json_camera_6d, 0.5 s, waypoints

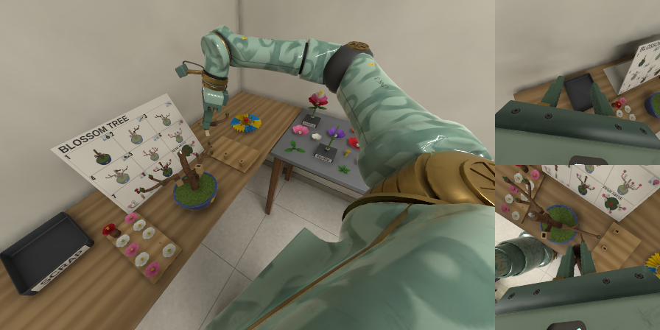R -133 -136 534, -33 68 66, -23 -73 64, 13. L -671 128 222, -32 -5 95, 90 -32 28, 50. Base. Head -40 48. Camera 592, 0 -67 -75
{"right": {"position": [-0.133, -0.136, 0.534], "rotation": [-0.917, -0.059, -0.395, -0.230, -0.730, 0.643], "gripper": 0.013}, "left": {"position": [-0.671, 0.128, 0.222], "rotation": [-0.288, -0.947, -0.144, 0.904, -0.319, 0.285], "gripper": 0.050}, "base": [0.000, 0.000, 0.000], "head": [-0.699, 0.842]}

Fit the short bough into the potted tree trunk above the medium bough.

{"right": {"position": [-0.133, -0.136, 0.534], "rotation": [-0.917, -0.059, -0.394, -0.230, -0.730, 0.644], "gripper": 0.000}, "left": {"position": [-0.671, 0.127, 0.223], "rotation": [-0.288, -0.947, -0.144, 0.904, -0.318, 0.285], "gripper": 0.050}, "base": [-0.021, 0.102, -0.123], "head": [-0.699, 0.842]}
